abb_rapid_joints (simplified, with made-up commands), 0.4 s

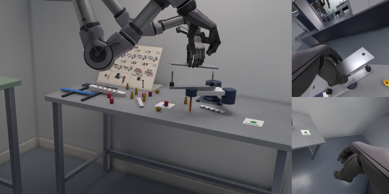R joints 13 16 128 15 -102 11, 480 -321 408, 1 0 -100, 100 -1 1, 32, tips 15 23 124, 23 71 125, 5 71 125, -11 40 66, -27 37 59. L joints 34 4 76 43 -108 -72, 540 201 269, -11 0 -99, -8 100 1, 44, tips 15 -17 124, 23 -77 126, 5 -77 125, -13 -77 122, -33 -71 109. Torso joints 634. Base. Camera 242 -1409 564, 5 96 -28, 100 -4 3
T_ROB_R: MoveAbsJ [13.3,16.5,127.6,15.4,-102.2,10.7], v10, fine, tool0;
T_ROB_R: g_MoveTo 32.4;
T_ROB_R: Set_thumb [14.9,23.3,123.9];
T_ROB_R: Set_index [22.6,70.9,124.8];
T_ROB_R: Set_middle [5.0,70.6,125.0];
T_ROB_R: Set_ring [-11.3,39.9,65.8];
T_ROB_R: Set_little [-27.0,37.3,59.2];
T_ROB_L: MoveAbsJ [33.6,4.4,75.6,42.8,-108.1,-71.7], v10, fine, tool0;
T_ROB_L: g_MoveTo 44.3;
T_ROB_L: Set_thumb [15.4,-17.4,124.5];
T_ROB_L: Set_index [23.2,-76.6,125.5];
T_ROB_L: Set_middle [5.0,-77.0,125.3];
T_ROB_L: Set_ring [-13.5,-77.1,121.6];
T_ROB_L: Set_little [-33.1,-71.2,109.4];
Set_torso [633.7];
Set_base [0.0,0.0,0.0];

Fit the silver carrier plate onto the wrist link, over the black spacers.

T_ROB_R: MoveAbsJ [13.4,16.4,127.5,15.3,-102.3,10.6], v10, fine, tool0;
T_ROB_R: g_MoveTo 32.5;
T_ROB_R: Set_thumb [14.9,22.8,123.9];
T_ROB_R: Set_index [22.8,70.1,124.8];
T_ROB_R: Set_middle [5.0,70.8,125.0];
T_ROB_R: Set_ring [-11.5,40.5,65.2];
T_ROB_R: Set_little [-27.1,37.5,59.1];
T_ROB_L: MoveAbsJ [33.3,4.8,74.8,43.0,-107.2,-72.3], v20, fine, tool0;
T_ROB_L: g_MoveTo 29.1;
T_ROB_L: Set_thumb [18.2,-46.5,117.3];
T_ROB_L: Set_index [22.2,-60.0,122.4];
T_ROB_L: Set_middle [5.0,-67.9,122.6];
T_ROB_L: Set_ring [-13.5,-73.1,120.9];
T_ROB_L: Set_little [-32.7,-71.1,109.4];
